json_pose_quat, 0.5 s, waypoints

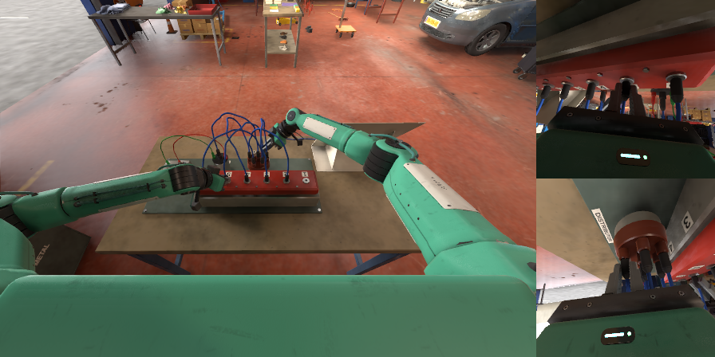R 747 19 129, 0 65 -76, -100 -1 0, 14. L 550 169 153, 58 -32 -75, 49 87 1, 14. Base. Head 0 53. Camera 124 1 711, 61 0 -79, 0 -100 0
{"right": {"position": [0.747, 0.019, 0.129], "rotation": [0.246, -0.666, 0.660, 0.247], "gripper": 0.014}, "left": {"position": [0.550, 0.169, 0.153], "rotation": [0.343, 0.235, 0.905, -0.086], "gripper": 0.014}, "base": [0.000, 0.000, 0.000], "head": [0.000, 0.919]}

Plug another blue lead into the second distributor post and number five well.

{"right": {"position": [0.747, 0.019, 0.131], "rotation": [0.245, -0.667, 0.660, 0.245], "gripper": 0.000}, "left": {"position": [0.550, 0.169, 0.155], "rotation": [0.328, 0.236, 0.910, -0.090], "gripper": 0.000}, "base": [-0.001, 0.000, 0.000], "head": [-0.005, 0.917]}
